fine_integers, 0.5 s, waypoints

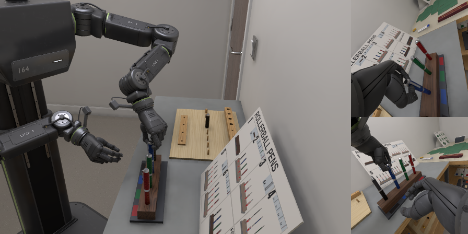R 382 49 73, 49 69 -53, 81 -58 0, 26, tips 13 20 104, 20 58 105, 5 59 105, -8 34 55, -18 33 50. L 508 75 131, 2 2 -100, -97 26 -2, 5, tips 15 -26 89, 15 -50 91, 6 -38 53, -8 -36 47, -18 -35 43. Base. Camera 977 -480 616, -51 73 -46, 81 58 2
38170,4900,7252,-21480,-11027,-11893,2588,1273,2013,10421,2009,5841,10524,519,5881,10535,-845,3395,5542,-1816,3256,5043,50790,7456,13093,-18993,24663,-19,488,1512,-2627,8926,1516,-4998,9110,575,-3753,5298,-822,-3591,4663,-1843,-3478,4255,0,0,0

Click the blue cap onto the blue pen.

38185,4904,7265,-21487,-11031,-11888,2594,1261,2026,10421,2008,5871,10520,473,5866,10532,-849,3413,5513,-1772,3302,5014,50772,8312,16310,-18999,24671,10,1645,1407,-1940,9046,1419,-5898,9118,575,-3653,5898,-822,-3491,4963,-1843,-3378,4555,8,-3,-3
